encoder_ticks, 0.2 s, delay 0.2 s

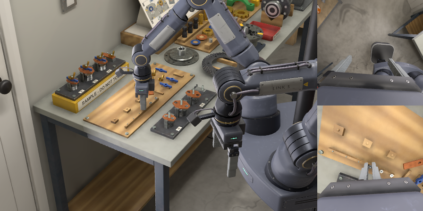R joints 10 31 -16 101 -15 42 3, 435 -374 36, 0 0 -100, -26 -97 0, 11. L joints 1 -5 5 99 -20 87 6, 342 285 309, 0 0 -100, 0 -100 0, 110. Torso joints 520. Base. Camera 718 1267 1210, -17 -80 -58, -98 21 -1
2161,2400,1864,3201,1872,2523,2079,11,2059,1991,2110,3179,1826,3042,2113,110,520,0,0,2048

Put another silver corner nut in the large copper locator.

2152,2375,1864,3199,1871,2550,2080,0,2059,1991,2110,3179,1826,3042,2113,110,520,0,0,2048
